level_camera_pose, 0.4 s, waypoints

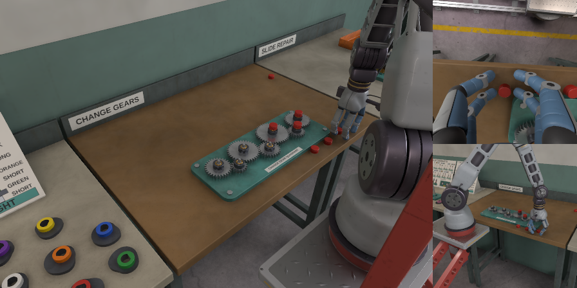R 401 589 810, 0 100 0, -69 0 -72, 31, tips 19 -24 146, 18 24 146, -18 24 146, -18 -23 147. Base. Camera 608, 0 62 78, 100 0 0
R600647452500600500431500428031t500500500i500500500m500500500r500500500 B500500500

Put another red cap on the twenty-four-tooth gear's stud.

R600648452500600500431500428032i500501501m500498500r500503500
